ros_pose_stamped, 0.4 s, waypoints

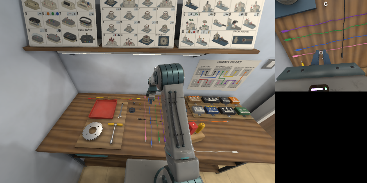R 610 60 111, 0 0 -100, -99 12 0, 12. Base. Head 2 41. Camera 8 154 761, 75 3 -66, 4 -100 0
pose: {position: {x: 0.6101, y: 0.0599, z: 0.1112}, orientation: {x: 0.665, y: -0.747, z: 0.001, w: 0.000}}
gripper: {position: 0.0121}
base: {forward: 0.0000, left: 0.0000, turn_left: 0.000}
head: {pan: 0.040, tilt: 0.719}

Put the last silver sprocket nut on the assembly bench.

pose: {position: {x: 0.5717, y: 0.1346, z: 0.0623}, orientation: {x: 0.505, y: -0.863, z: 0.001, w: 0.002}}
gripper: {position: 0.0001}
base: {forward: 0.0000, left: 0.0000, turn_left: -0.001}
